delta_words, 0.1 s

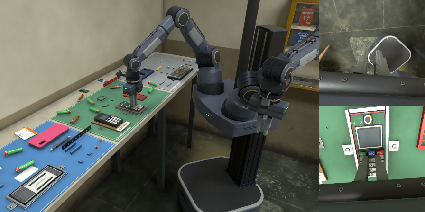R -127 647 1176, 0 100 0, 46 0 89, 13. L 359 512 744, 0 100 0, -80 0 60, 15. Base. Camera 1535, 0 49 87, 100 -1 0

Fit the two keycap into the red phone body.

R down 1 tipaway 0 open 15 L right 0 tipaway 0 B500500500
